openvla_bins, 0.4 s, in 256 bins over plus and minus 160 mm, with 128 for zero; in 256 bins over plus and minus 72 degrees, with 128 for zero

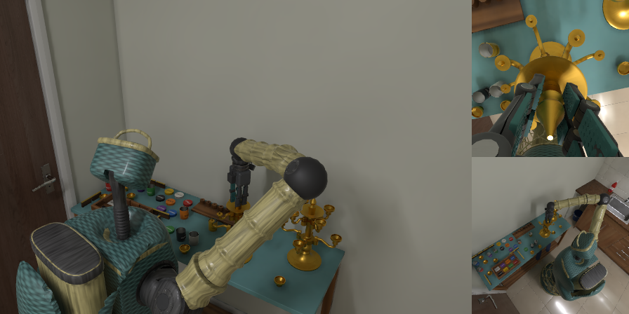R 11 173 1594, -4 89 46, 51 42 -75, 26. Camera 1174, 4 -89 -46

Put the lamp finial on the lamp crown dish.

129 129 128 124 206 168 0
